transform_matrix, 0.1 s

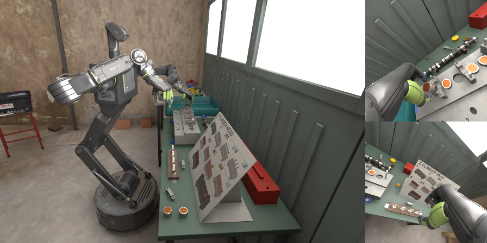R 410 -326 1137, -1 0 -100, 100 0 -1, 25, tips 15 19 124, 15 75 126, 7 43 74, -10 40 66, -21 39 59. L 463 170 974, 5 0 -100, -97 -24 -5, 15, tips 15 -25 124, 15 -65 125, 7 -45 63, -10 -42 56, -22 -42 51. Base. Camera 620 -1093 1403, -14 91 -40, 99 16 3
right matrix: -0.002 1.000 -0.008 0.410 1.000 0.002 -0.003 -0.326 -0.003 -0.008 -1.000 1.137; gripper: 0.025; thumb: 0.015 0.019 0.124; index: 0.015 0.075 0.126; middle: 0.007 0.043 0.074; ring: -0.010 0.040 0.066; little: -0.021 0.039 0.059
left matrix: 0.240 -0.970 0.048 0.463 -0.971 -0.240 0.001 0.170 0.011 -0.047 -0.999 0.974; gripper: 0.015; thumb: 0.015 -0.025 0.124; index: 0.015 -0.065 0.125; middle: 0.007 -0.045 0.063; ring: -0.010 -0.042 0.056; little: -0.022 -0.042 0.051
base: 0.000 0.000 0.000

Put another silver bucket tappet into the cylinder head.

right matrix: -0.002 1.000 -0.007 0.411 1.000 0.002 -0.003 -0.326 -0.003 -0.007 -1.000 1.137; gripper: 0.026; middle: 0.007 0.044 0.074; little: -0.021 0.040 0.059
left matrix: 0.240 -0.970 0.046 0.463 -0.971 -0.240 0.001 0.170 0.010 -0.045 -0.999 0.964; gripper: 0.000; thumb: 0.016 -0.042 0.119; index: 0.017 -0.049 0.120; ring: -0.011 -0.042 0.056
